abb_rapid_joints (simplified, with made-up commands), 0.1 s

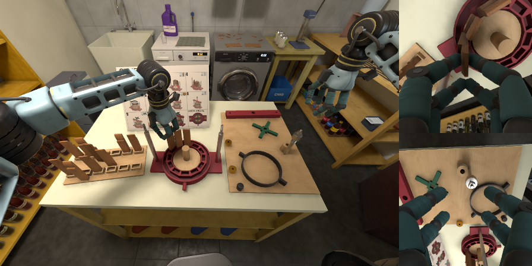R joints 89 65 -68 76 -95 111 19, 498 -449 1104, 0 1 -100, -99 15 1, 45, tips 19 -30 131, 19 30 131, -19 30 131, -19 -30 131. L joints 95 22 -93 82 -87 89 -69, 521 70 1010, 2 2 -100, -61 -79 -3, 2, tips 19 8 131, 19 -10 131, -19 -5 130, -19 5 130. Torso joints 726. Base. Head -6 48. Camera 132 -10 1425, 67 -7 -74, -11 -99 0
T_ROB_R: MoveAbsJ [88.9,64.9,-67.7,76.3,-95.2,110.6,19.3], v10, fine, tool0;
T_ROB_R: g_MoveTo 44.7;
T_ROB_R: Set_thumb [18.6,-30.4,130.6];
T_ROB_R: Set_index [18.6,30.4,131.0];
T_ROB_R: Set_middle [-18.6,29.5,130.8];
T_ROB_R: Set_ring [-18.6,-30.2,131.1];
T_ROB_L: MoveAbsJ [94.5,22.2,-93.2,81.5,-87.4,89.3,-68.6], v10, fine, tool0;
T_ROB_L: g_MoveTo 2.2;
T_ROB_L: Set_thumb [18.6,8.4,130.8];
T_ROB_L: Set_index [18.6,-10.0,131.1];
T_ROB_L: Set_middle [-18.6,-5.1,130.1];
T_ROB_L: Set_ring [-18.6,5.4,129.9];
Set_torso [726.4];
Set_base [0.0,0.0,0.0];
Set_head [-6.3,47.5];

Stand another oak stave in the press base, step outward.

T_ROB_R: MoveAbsJ [88.9,64.9,-67.7,76.3,-95.2,110.5,19.3], v10, fine, tool0;
T_ROB_R: g_MoveTo 44.6;
T_ROB_R: Set_thumb [18.6,-31.2,130.5];
T_ROB_R: Set_middle [-18.6,29.9,130.8];
T_ROB_R: Set_ring [-18.6,-29.7,131.2];
T_ROB_L: MoveAbsJ [93.9,22.5,-93.4,82.4,-87.5,88.7,-67.7], v80, fine, tool0;
T_ROB_L: g_MoveTo 0.0;
T_ROB_L: Set_thumb [18.6,-6.6,123.5];
T_ROB_L: Set_index [18.6,14.0,117.7];
T_ROB_L: Set_middle [-18.6,15.5,117.9];
T_ROB_L: Set_ring [-18.6,-15.2,117.8];
